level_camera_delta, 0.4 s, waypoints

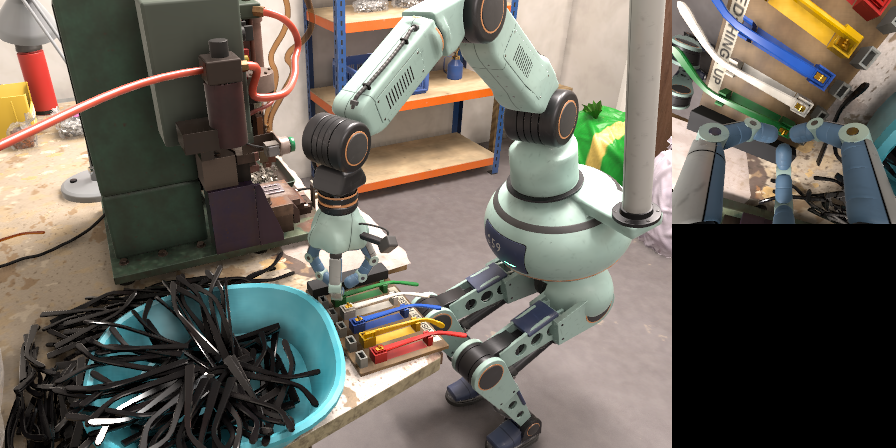R -8 556 773, 0 100 0, -92 0 -39, 15, tips 0 -16 133, 14 8 133, -13 7 132. Base. Camera 593, -1 49 87, 100 3 0

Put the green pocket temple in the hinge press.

R500485500500500500499t500501500i499500500m500500500 B500500500
